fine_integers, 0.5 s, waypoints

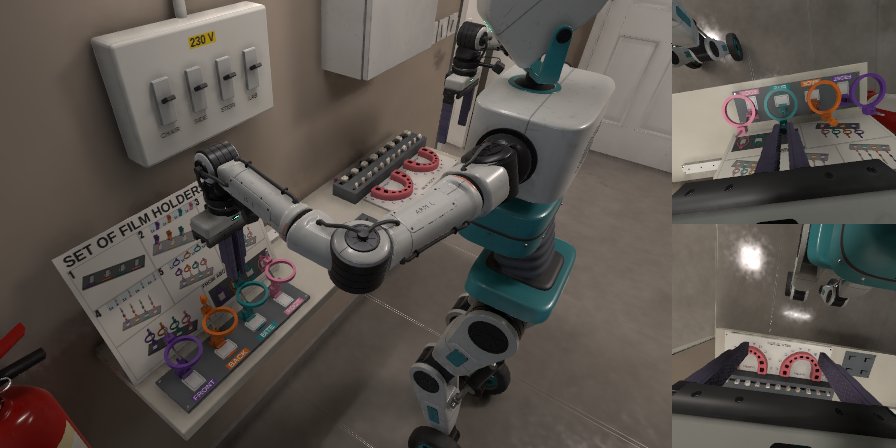R 290 -200 222, 0 0 -100, 0 100 0, 128. L 424 534 152, 1 1 -100, 1 100 1, 12. Base. Camera -111 930 795, 45 -63 -63, -81 -59 2
28973,-20001,22244,-7,31414,9,12800,42447,53442,15221,224,31354,114,1187,0,0,0

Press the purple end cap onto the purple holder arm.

28960,-20025,22242,-7,31417,8,12800,42453,53356,16216,224,31353,125,2188,9,0,-2
